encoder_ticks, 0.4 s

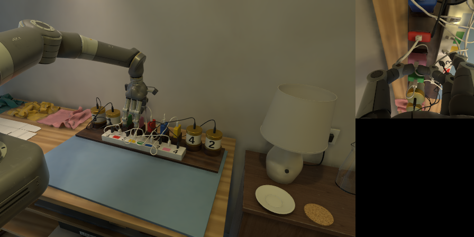R joints -33 84 -64 57 -84 -78 1, 804 98 145, 12 2 -99, -99 -2 -12, 5, tips 0 -13 158, 30 94 176, 0 16 159, -30 96 176. Torso joints 976. Base. Camera -74 -423 627, 84 30 -45, 35 -93 4
1673,3003,1320,2692,1088,1158,2057,5,0,-13,158,30,94,176,0,16,159,-30,96,176,976,0,0,2048

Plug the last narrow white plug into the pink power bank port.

1680,3020,1324,2672,1090,1167,2063,0,0,9,141,30,94,176,0,-20,134,-30,95,177,976,0,0,2048
